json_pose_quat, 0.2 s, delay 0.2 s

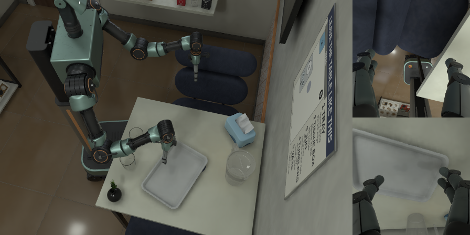R 432 -377 144, 1 0 -100, 32 95 1, 103, tips 0 -61 146, 12 59 147, -12 59 147. L 609 126 172, 0 0 -100, 0 -100 0, 126, tips 0 75 145, 12 -74 147, -12 -74 147. Base. Camera 457 -1033 1580, 2 51 -86, 100 -5 -1
{"right": {"position": [0.432, -0.377, 0.144], "rotation": [0.004, 0.162, 0.987, 0.003], "gripper": 0.103, "thumb": [0.000, -0.061, 0.146], "index": [0.012, 0.059, 0.147], "middle": [-0.012, 0.059, 0.147]}, "left": {"position": [0.609, 0.126, 0.172], "rotation": [0.001, -1.000, 0.000, 0.001], "gripper": 0.126, "thumb": [0.000, 0.075, 0.145], "index": [0.012, -0.074, 0.147], "middle": [-0.012, -0.074, 0.147]}, "base": [0.000, 0.000, 0.000]}

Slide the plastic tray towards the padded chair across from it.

{"right": {"position": [0.469, -0.412, 0.129], "rotation": [0.008, 0.368, 0.930, 0.000], "gripper": 0.077, "thumb": [0.000, -0.051, 0.146], "index": [0.012, 0.041, 0.147], "middle": [-0.012, 0.041, 0.147]}, "left": {"rotation": [0.000, -1.000, 0.000, 0.001]}}
